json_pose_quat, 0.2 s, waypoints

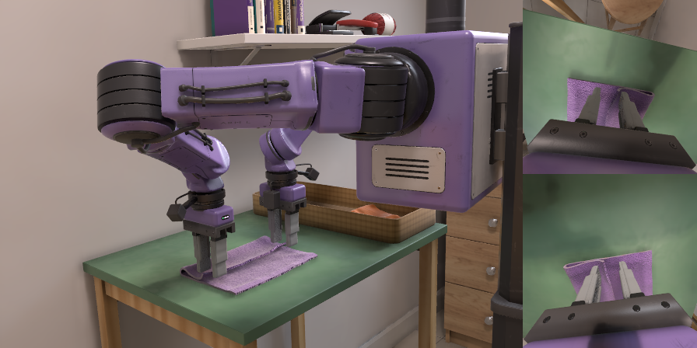R 409 -38 813, 1 0 -100, -99 10 -1, 34. L 431 176 814, 0 0 -100, 99 -11 0, 34. Base. Camera -240 883 1185, 59 -78 -20, -80 -60 -5
{"right": {"position": [0.409, -0.038, 0.813], "rotation": [0.001, -0.670, 0.742, -0.003], "gripper": 0.034}, "left": {"position": [0.431, 0.176, 0.814], "rotation": [0.000, 0.744, 0.668, 0.001], "gripper": 0.034}, "base": [0.000, 0.000, 0.000]}

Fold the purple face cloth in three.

{"right": {"position": [0.369, -0.035, 0.830], "rotation": [0.000, -0.669, 0.743, -0.006], "gripper": 0.036}, "left": {"position": [0.390, 0.180, 0.830], "rotation": [-0.002, 0.743, 0.669, 0.000], "gripper": 0.036}}
